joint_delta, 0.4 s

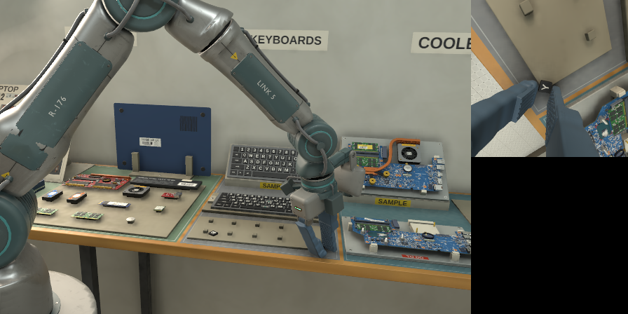R joints 36 30 103 10 31 63, 532 -337 15, 26 -8 -96, 92 -27 28, 18. Torso joints 27. Base. Camera -217 -658 427, 77 58 -27, 60 -80 2

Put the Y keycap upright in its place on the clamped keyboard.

R500502500501498499500
